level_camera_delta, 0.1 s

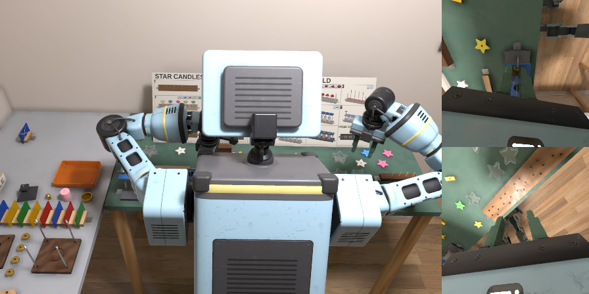R 492 913 960, 0 100 0, 86 0 -52, 44. L -28 1019 983, 0 100 0, -26 0 -96, 14. Base. Camera 1164, 1 68 73, 100 -1 0

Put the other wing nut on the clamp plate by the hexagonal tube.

R500500500 L495500498500500500486 B500500500
